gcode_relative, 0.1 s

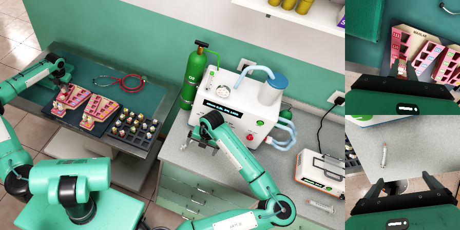R 512 -263 257, 0 0 -100, 0 -100 0, 110. L 640 559 91, 0 0 -100, 11 -99 0, 22. Camera -79 -243 1248, 57 13 -81, 36 -93 11

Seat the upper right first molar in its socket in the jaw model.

T2 G91 G1 X-0.2 Y0.6 Z-0.1 A0.0 B0.0 C0.5 S16.6
